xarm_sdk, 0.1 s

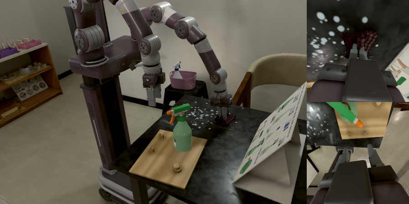R 401 -214 1003, -1 0 -100, 25 -97 0, 56. L 572 110 770, 15 -1 -99, 99 1 15, 8. Base. Camera 926 -914 1488, -53 69 -49, 82 56 -10
right.set_servo_cartesian([400.9, -214.2, 1002.8, -179.9, 0.6, 14.6])
right.set_gripper_position(510)
left.set_servo_cartesian([571.6, 110.1, 769.7, 171.4, 0.7, 90.4])
left.set_gripper_position(72)
base.move(0.0, 0.0, 0.0)

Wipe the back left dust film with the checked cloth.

right.set_servo_cartesian([401.2, -214.1, 1002.7, -179.9, 0.6, 14.6])
left.set_servo_cartesian([526.5, 108.5, 762.9, 176.5, 0.2, 90.5])
left.set_gripper_position(52)
base.move(0.0, -0.2, 0.0)
